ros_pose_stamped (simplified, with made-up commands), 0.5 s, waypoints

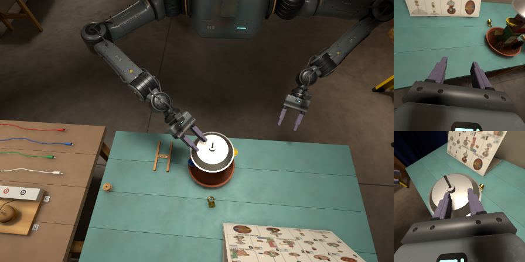R 601 -90 219, 47 70 -54, 83 -56 0, 39. L 454 275 137, 77 -28 -57, -34 -94 0, 56. Base. Camera 966 -51 995, -47 -6 -88, -7 100 -3
right_pose: {position: {x: 0.6010, y: -0.0900, z: 0.2194}, orientation: {x: -0.775, y: -0.409, z: -0.425, w: 0.227}}
right_gripper: {position: 0.0395}
left_pose: {position: {x: 0.4535, y: 0.2746, z: 0.1371}, orientation: {x: 0.874, y: -0.152, z: 0.454, w: 0.080}}
left_gripper: {position: 0.0565}
base: {forward: 0.0000, left: 0.0000, turn_left: 0.000}

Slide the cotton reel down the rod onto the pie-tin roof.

right_pose: {position: {x: 0.6527, y: -0.2634, z: 0.1741}, orientation: {x: -0.880, y: -0.186, z: -0.426, w: 0.092}}
right_gripper: {position: 0.0549}
left_pose: {position: {x: 0.4536, y: 0.2746, z: 0.1368}, orientation: {x: 0.874, y: -0.152, z: 0.454, w: 0.080}}
